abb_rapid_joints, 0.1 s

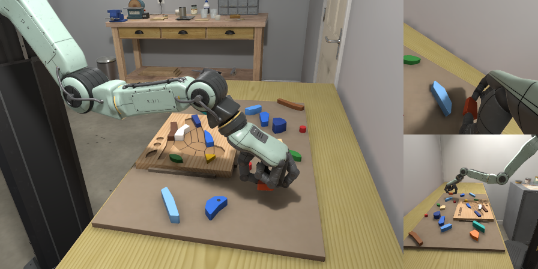R joints -24 27 75 1 -63 -2, 703 305 55, 4 2 -100, 90 44 4, 19, tips 23 30 129, 23 82 131, 8 54 76, -13 50 68. Torso joints 730. Base. Camera 1062 -184 509, -68 57 -47, 66 75 -4
MoveAbsJ [-24.1,27.3,75.5,1.4,-63.2,-2.2], vmax, fine, tool0;
g_MoveTo 18.9;
Set_thumb [23.0,29.7,128.6];
Set_index [22.8,81.6,130.6];
Set_middle [8.2,53.7,76.2];
Set_ring [-13.5,50.4,68.0];
Set_torso [729.5];
Set_base [0.0,0.0,0.0];

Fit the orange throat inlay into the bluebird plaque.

MoveAbsJ [-23.4,26.0,79.0,5.7,-66.2,-9.0], vmax, fine, tool0;
g_MoveTo 3.4;
Set_thumb [22.2,34.7,127.4];
Set_index [23.8,74.8,128.4];
Set_middle [8.2,53.8,76.0];
Set_ring [-13.5,50.9,67.5];
Set_base [0.1,0.0,0.0];
